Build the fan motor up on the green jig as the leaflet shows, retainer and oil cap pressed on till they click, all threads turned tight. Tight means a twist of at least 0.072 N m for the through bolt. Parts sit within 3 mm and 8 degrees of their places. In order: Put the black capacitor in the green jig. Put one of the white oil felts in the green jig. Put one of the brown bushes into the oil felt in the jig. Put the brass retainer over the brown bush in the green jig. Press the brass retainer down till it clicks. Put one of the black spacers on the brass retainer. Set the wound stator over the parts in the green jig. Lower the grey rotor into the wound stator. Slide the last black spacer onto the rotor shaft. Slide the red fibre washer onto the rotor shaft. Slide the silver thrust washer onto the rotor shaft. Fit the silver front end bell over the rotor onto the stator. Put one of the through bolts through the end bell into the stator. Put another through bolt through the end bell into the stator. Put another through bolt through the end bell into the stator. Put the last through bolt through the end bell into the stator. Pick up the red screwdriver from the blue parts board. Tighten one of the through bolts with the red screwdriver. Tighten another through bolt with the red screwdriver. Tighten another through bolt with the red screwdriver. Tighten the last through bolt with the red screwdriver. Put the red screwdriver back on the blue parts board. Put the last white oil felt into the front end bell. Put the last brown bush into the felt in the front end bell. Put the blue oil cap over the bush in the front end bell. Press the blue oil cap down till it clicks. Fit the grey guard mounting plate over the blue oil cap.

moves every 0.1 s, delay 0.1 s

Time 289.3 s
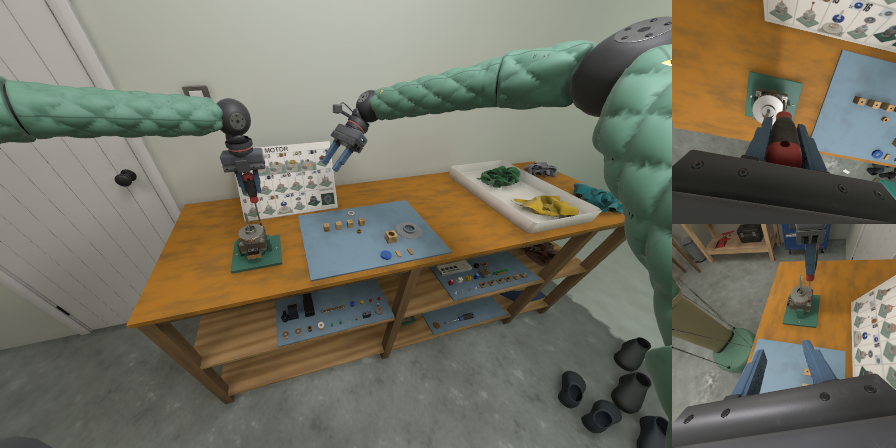C539 R494582418442570458442500581050e606512345 L434598405500600500595500533033e342521320

L502498498500445500500e508492506
L501502498500463500500
L500505499500487500500
L501504499500518500500
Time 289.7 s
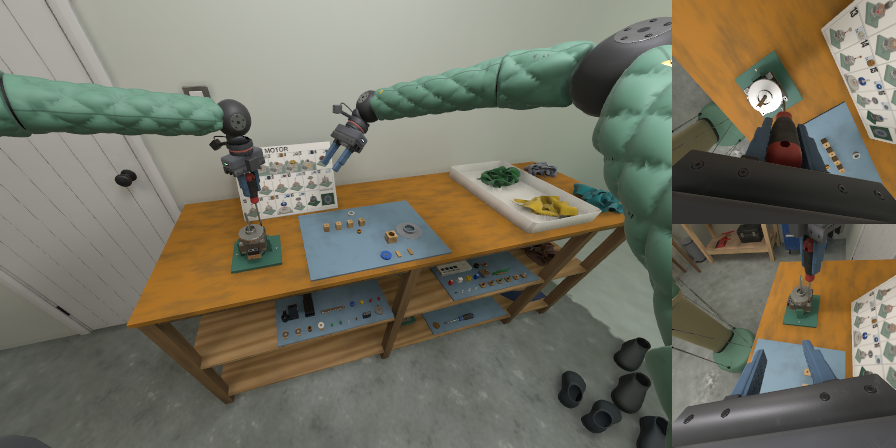C539 R494582418442570458442500581050e606512345 L434599405500600500549500587033e343518320

L500501499500541500500e503509508
L500500499500555500500
L500500499500557500500e503511508
L501500499500558501500
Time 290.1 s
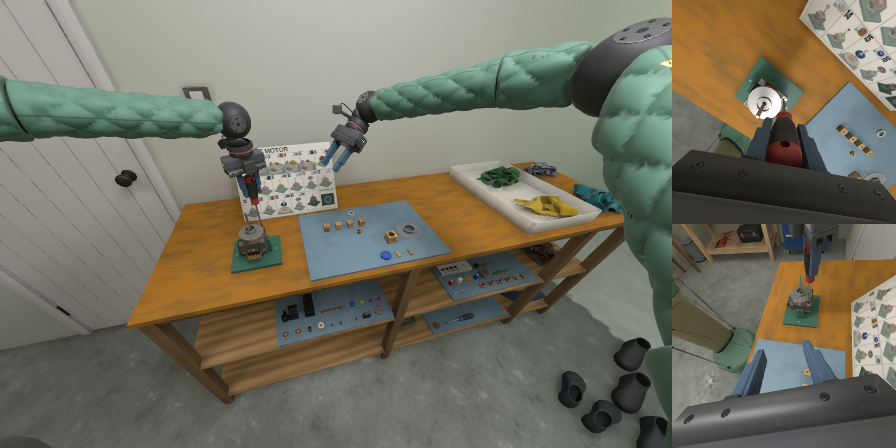C539 R494582418442570458442500581050e606512346 L434600405500600500583500556032e342521320

L501500499501559501500e503511508
L501500499501559501500e504508508
L501500499500559500500
L501500499500558500500e503510508
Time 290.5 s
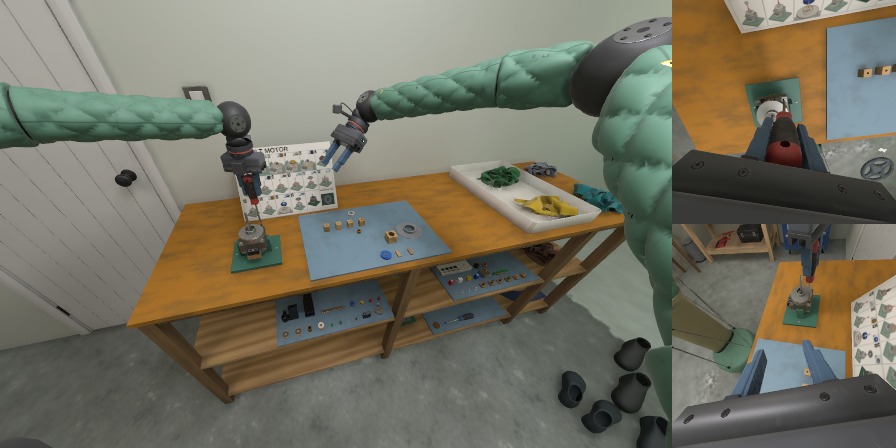C539 R494582418442570458442500581050e606512346 L434600405500600500598500478032e341524321

L501500499500558500500
L501500499501557500500e503509507
L501500499501559500500
L501500499500559500500e503510507
